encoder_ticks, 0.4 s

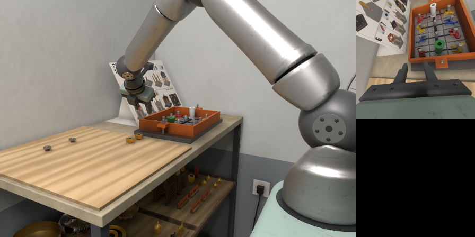R joints 8 42 -10 88 -54 37 -65, 656 -296 111, 24 -66 -72, -97 -11 -22, 42. Torso joints 476. Base. Camera 52 559 328, 46 -86 -24, -88 -47 1
2143,2521,1939,3045,1431,2467,1312,42,476,0,0,2048

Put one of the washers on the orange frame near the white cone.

2117,2587,2037,2894,1484,2567,1147,42,476,0,0,2048
